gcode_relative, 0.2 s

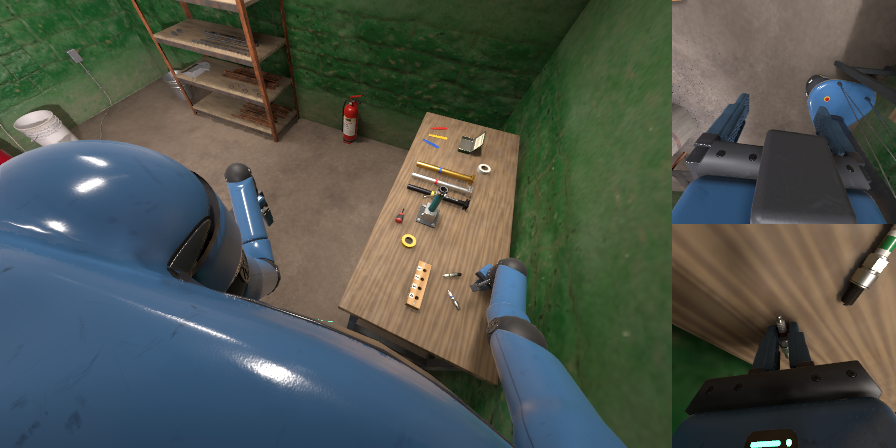R 624 -316 16, 16 -7 -98, 43 90 0, 17. L 361 544 178, 0 0 -100, 0 -100 0, 94. Base. Camera 89 35 917, 45 27 -85, 52 -86 0

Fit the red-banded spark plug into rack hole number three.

T1 G91 G1 X-0.5 Y0.2 Z18.5 A0.0 B0.0 C0.0 S0.0
